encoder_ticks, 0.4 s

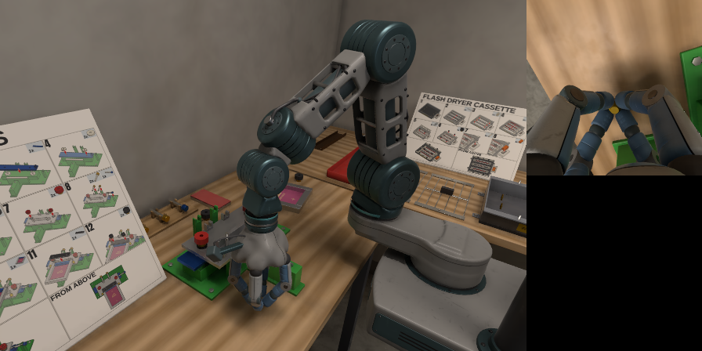R joints 0 -60 10 130 -8 38 130, 340 280 45, -9 8 -99, 42 -90 -11, 11, tips 0 -14 157, 15 0 157, 0 16 157, -15 0 157. Torso joints 586. Base. Camera 78 683 551, 50 -75 -44, -82 -57 5
2047,1366,2162,3524,1952,2486,3527,11,0,-14,157,15,0,157,0,16,157,-15,0,157,586,0,0,2048

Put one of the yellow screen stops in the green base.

2043,1369,2197,3533,1957,2442,3520,0,0,-5,153,-1,1,149,0,0,148,0,1,149,586,0,0,2048
